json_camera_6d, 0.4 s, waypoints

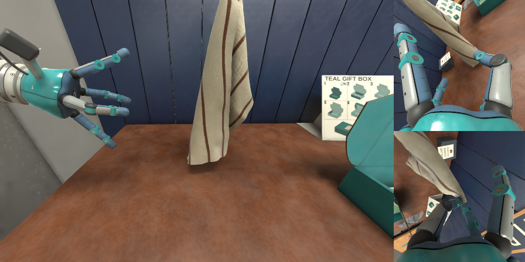R 67 -282 235, 16 29 95, 41 -89 20, 0, tips 0 0 123, 76 0 122, 0 9 126, -75 0 122. L -148 -52 265, 87 14 47, 38 43 -82, 70, tips 0 42 124, 93 0 111, 0 -42 124, -95 0 110. Base. Head 0 28. Camera 323, 0 -88 -47
{"right": {"position": [0.067, -0.282, 0.235], "rotation": [-0.899, -0.354, 0.257, 0.408, -0.891, 0.200], "gripper": 0.000, "thumb": [0.000, 0.000, 0.123], "index": [0.076, 0.000, 0.122], "middle": [0.000, 0.009, 0.126], "ring": [-0.075, 0.000, 0.122]}, "left": {"position": [-0.148, -0.052, 0.265], "rotation": [0.316, -0.894, -0.318, 0.380, 0.427, -0.821], "gripper": 0.070, "thumb": [0.000, 0.042, 0.124], "index": [0.093, 0.000, 0.111], "middle": [0.000, -0.042, 0.124], "ring": [-0.095, 0.000, 0.110]}, "base": [0.000, 0.000, 0.000], "head": [0.001, 0.489]}

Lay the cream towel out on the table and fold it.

{"right": {"position": [0.069, -0.279, 0.231], "rotation": [-0.928, -0.318, 0.192, 0.358, -0.905, 0.229], "gripper": 0.000, "thumb": [0.000, 0.017, 0.111], "index": [0.076, 0.000, 0.122], "middle": [0.000, -0.021, 0.105], "ring": [-0.075, 0.000, 0.122]}, "left": {"position": [-0.147, -0.056, 0.267], "rotation": [0.317, -0.893, -0.320, 0.372, 0.427, -0.824], "gripper": 0.070, "thumb": [0.000, 0.042, 0.124], "index": [0.097, 0.000, 0.108], "middle": [0.000, -0.042, 0.123], "ring": [-0.097, 0.000, 0.108]}, "base": [0.000, 0.000, 0.000], "head": [0.001, 0.490]}
